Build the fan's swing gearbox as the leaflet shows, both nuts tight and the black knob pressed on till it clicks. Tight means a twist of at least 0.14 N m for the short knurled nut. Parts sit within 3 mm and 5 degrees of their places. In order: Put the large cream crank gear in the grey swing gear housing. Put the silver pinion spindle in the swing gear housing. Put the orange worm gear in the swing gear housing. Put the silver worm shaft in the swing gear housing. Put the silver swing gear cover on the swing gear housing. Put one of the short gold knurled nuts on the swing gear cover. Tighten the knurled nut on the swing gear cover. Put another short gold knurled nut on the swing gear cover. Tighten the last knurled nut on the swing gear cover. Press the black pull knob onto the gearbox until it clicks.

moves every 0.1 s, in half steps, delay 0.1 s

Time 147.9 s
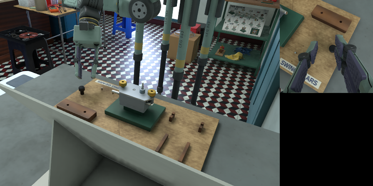C533 R460588410505573432400500493034e424556531

R473526512480466497500
R486520504488480499500
R496510502
hold
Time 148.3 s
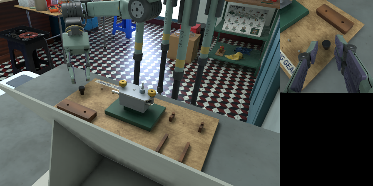C533 R455593412522563425404500472034e433572546

R497502500500500500500
hold
R500500500
R501500498
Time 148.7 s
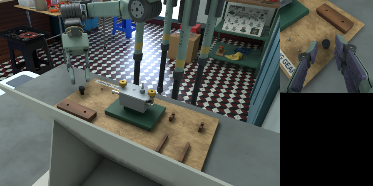C533 R455593412522563425404500472034e433573546

R502508494
R503516490
R504520485
R504520485
